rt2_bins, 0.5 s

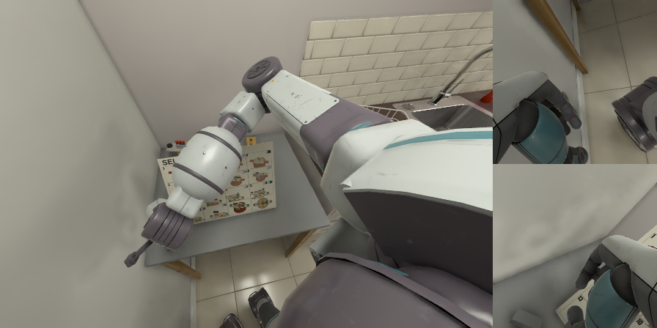R 433 48 934, 4 1 -100, 100 7 4, 16, tips 24 33 133, 26 84 135, 8 55 93. L 77 221 560, -45 -1 -89, -89 0 45, 30, tips 21 -33 153, 30 -83 154, 6 -83 155. Base. Head -36 51. Camera 102 -45 1534, 51 -37 -78, -59 -81 0

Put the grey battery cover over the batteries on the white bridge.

0 117 145 77 128 128 128 221 128 128 128 128 128 128 128 128 128 128 128 128 128 128 128 191 128 128 128 128 128 128 128 128 128 128 128 128 128 128
